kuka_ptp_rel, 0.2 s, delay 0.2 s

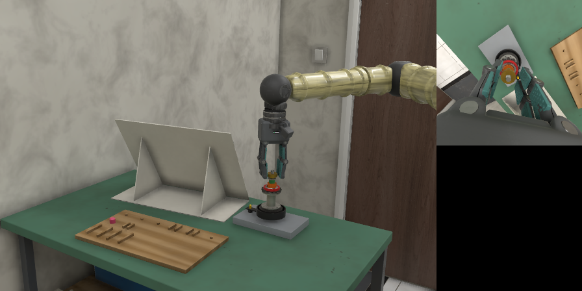R joints 136 93 43 127 -91 -89 115, 505 -492 169, 1 3 -100, 98 18 2, 37. Torso joints 694. Base. Camera 602 861 614, 4 -96 -27, -100 -4 0

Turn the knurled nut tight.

PTP_REL {A1 -0.06, A2 -0.29, A3 -0.08, A4 -0.17, A5 0.40, A6 -0.22, A7 -21.71}
